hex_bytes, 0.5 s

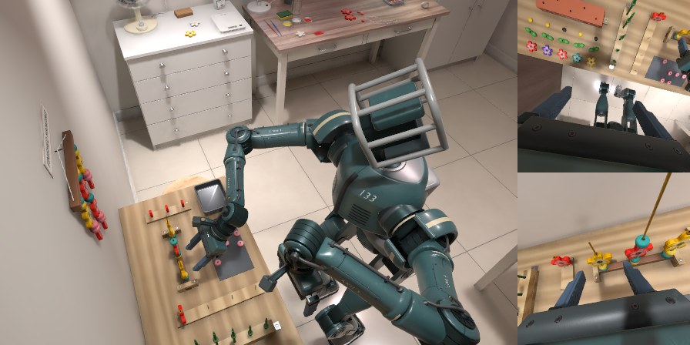R -200 1046 546, -65 71 -28, -39 1 92, 68. L 86 797 341, 0 100 0, -41 0 91, 110. Base. Camera 1165, 0 76 65, 100 0 0

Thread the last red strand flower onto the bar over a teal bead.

829304937800800800612800800800800800800000800800800
